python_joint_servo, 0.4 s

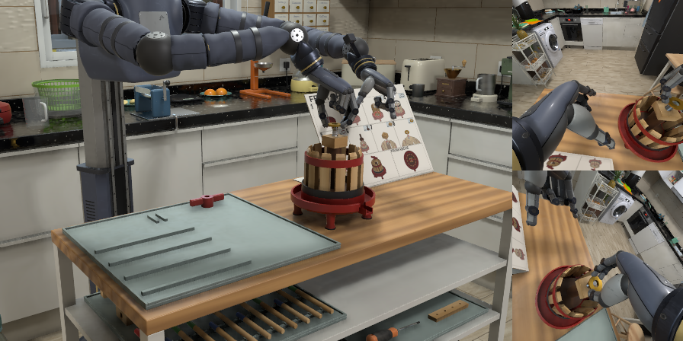R joints 75 18 -72 68 55 -63 29, 696 -40 238, 0 0 -100, 93 37 0, 25, tips 15 25 124, 24 64 126, 6 66 125, -10 43 56, -22 41 51. L joints 76 35 -82 65 89 -37 37, 728 138 237, 0 -57 -82, -100 0 0, 70, tips 15 12 123, 15 -103 125, 6 -44 74, -10 -40 66, -21 -39 59. Torso joints 881. Base. Camera 1230 -1312 499, -49 83 -27, 86 51 0
right.servo_j([1.309, 0.307, -1.258, 1.190, 0.957, -1.107, 0.505])
right.gripper.move(0.025)
right.move_thumb(0.015, 0.025, 0.124)
right.move_index(0.024, 0.064, 0.126)
right.move_middle(0.006, 0.066, 0.125)
right.move_ring(-0.010, 0.043, 0.056)
right.move_little(-0.022, 0.041, 0.051)
left.servo_j([1.330, 0.608, -1.427, 1.132, 1.553, -0.645, 0.643])
left.gripper.move(0.070)
left.move_thumb(0.015, 0.012, 0.123)
left.move_index(0.015, -0.103, 0.125)
left.move_middle(0.006, -0.044, 0.074)
left.move_ring(-0.010, -0.040, 0.066)
left.move_little(-0.021, -0.039, 0.059)
torso.move(0.881)
base.move(0.000, 0.000, 0.000)

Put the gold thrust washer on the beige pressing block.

right.servo_j([1.284, 0.301, -1.264, 1.178, 0.938, -1.081, 0.506])
right.gripper.move(0.010)
right.move_thumb(0.015, 0.035, 0.122)
right.move_index(0.023, 0.060, 0.124)
right.move_middle(0.006, 0.061, 0.123)
right.move_little(-0.021, 0.041, 0.052)
left.move_index(0.015, -0.105, 0.124)
left.move_middle(0.006, -0.044, 0.073)
left.move_little(-0.022, -0.039, 0.058)
